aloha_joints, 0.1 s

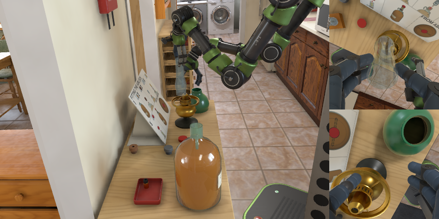R joints -24 26 79 23 -69 141, 623 61 194, 6 0 -100, -49 -87 -3, 71, tips 0 -44 145, 12 44 147, -12 44 147. L joints 3 22 116 22 -103 157, 576 207 365, 0 0 -100, 85 -53 0, 31, tips 0 24 145, 12 -24 146, -12 -23 146. Torso joints 687. Base. Camera -274 1306 777, 60 -68 -43, -77 -63 -7
[0.053, 0.392, 2.030, 0.388, -1.799, 2.739, 0.24, 0.000, 0.024, 0.145, 0.012, -0.024, 0.146, -0.012, -0.023, 0.146, -0.418, 0.449, 1.371, 0.403, -1.203, 2.461, 0.56, 0.000, -0.044, 0.145, 0.012, 0.044, 0.147, -0.012, 0.044, 0.147, 0.687, 0.000, 0.000, 0.000]

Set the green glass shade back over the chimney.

[-0.044, 0.437, 1.996, 0.345, -1.794, 2.788, 0.12, 0.000, 0.012, 0.142, 0.012, -0.015, 0.144, -0.012, -0.014, 0.144, -0.300, 0.434, 1.329, 0.471, -1.210, 2.362, 0.56, 0.000, -0.045, 0.145, 0.012, 0.044, 0.147, -0.012, 0.044, 0.147, 0.687, 0.000, 0.000, 0.000]
